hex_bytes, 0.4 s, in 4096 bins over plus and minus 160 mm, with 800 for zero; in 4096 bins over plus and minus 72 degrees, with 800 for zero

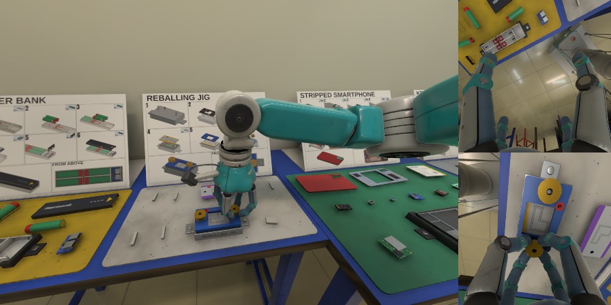R 12 268 251, 0 100 0, 40 0 92, 19, tips 0 -16 123, 16 0 123, 0 16 123, -16 0 123. L -394 43 73, 0 100 0, 89 0 46, 126, tips 0 73 123, 73 0 123, 0 -73 123, -73 0 123. Base. Camera 313, 0 45 90, 100 0 0

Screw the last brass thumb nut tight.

8018087FA7FB7FFB5FF7F800800800800800800800800800800800800800800800800800800000800800800800800800800800800800800800800800800
